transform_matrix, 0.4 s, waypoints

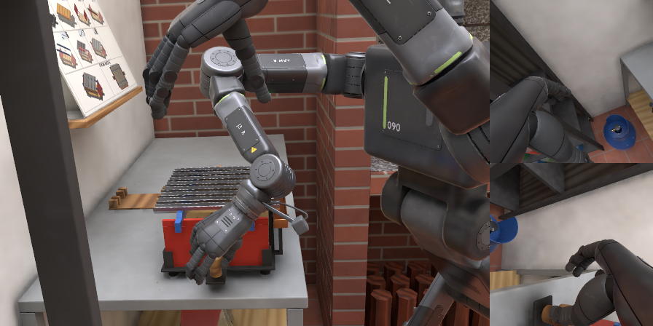R 480 -99 887, 16 -46 -87, 94 35 -1, 54, tips 20 8 125, 23 77 125, 7 77 125, -10 40 66, -21 39 60. L 559 157 1269, -11 -16 -98, -90 43 3, 96, tips 15 12 123, 21 -106 124, 4 -106 125, -13 -107 122, -28 -104 102. Base. Camera 771 649 1364, -43 -85 -31, -88 47 -5
right matrix: -0.306 0.938 0.164 0.480 0.819 0.347 -0.457 -0.099 -0.486 -0.006 -0.874 0.887; gripper: 0.054; thumb: 0.020 0.008 0.125; index: 0.023 0.077 0.125; middle: 0.007 0.077 0.125; ring: -0.010 0.040 0.066; little: -0.021 0.039 0.060
left matrix: -0.413 -0.904 -0.110 0.559 -0.890 0.426 -0.164 0.157 0.195 0.030 -0.980 1.269; gripper: 0.096; thumb: 0.015 0.012 0.123; index: 0.021 -0.106 0.124; middle: 0.004 -0.106 0.125; ring: -0.013 -0.107 0.122; little: -0.028 -0.104 0.102
base: 0.000 0.000 0.000

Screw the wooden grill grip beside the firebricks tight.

right matrix: -0.300 0.939 0.169 0.496 0.819 0.344 -0.459 -0.125 -0.489 0.000 -0.872 0.885; gripper: 0.038; thumb: 0.012 0.024 0.124; little: -0.022 0.039 0.058
left matrix: -0.411 -0.905 -0.106 0.560 -0.891 0.424 -0.162 0.156 0.191 0.028 -0.981 1.269
